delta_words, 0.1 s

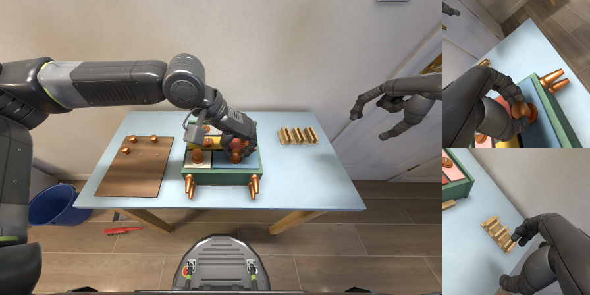R 344 238 247, 0 100 0, -33 0 94, 55, tips 15 12 125, 24 81 125, 6 82 125, -10 40 66, -22 39 59. L 42 331 233, -1 100 0, -100 -1 -3, 20, tips 15 -28 125, 24 -63 125, 7 -63 126, -10 -42 56, -22 -42 51. Base. Head 0 46. Camera 468, 0 80 60, 100 0 0

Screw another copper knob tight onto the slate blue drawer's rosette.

R right 0 tipaway 0 open 1t500499500i500500500m500500500r500500500l500501500 L down 1 cw 25 close 16t500482494i498508497m500508497r499499499l501501501 B500500500
